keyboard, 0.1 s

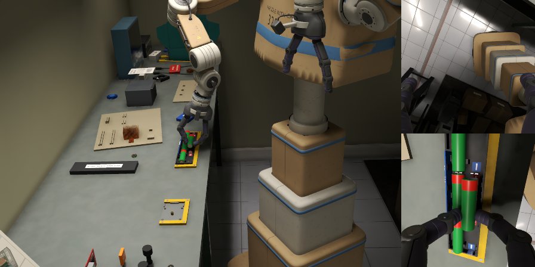R -86 690 1281, -29 95 5, 95 30 -7, 12, tips 0 -14 146, 0 14 146. L 210 356 929, 0 100 0, -44 0 90, 126, tips 0 75 146, 0 -74 147. Base. Camera 730, -4 46 89, 100 8 0

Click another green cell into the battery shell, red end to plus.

R> f2 x11
